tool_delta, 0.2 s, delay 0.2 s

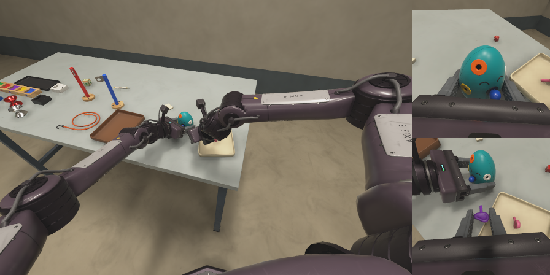R -38 504 480, -33 76 56, 86 -1 52, 28. L -92 553 595, 59 42 70, 76 0 -64, 70. Camera 1384, 0 74 68, 100 0 0

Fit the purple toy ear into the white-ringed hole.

R540527528514493485472 L500500500500500500488
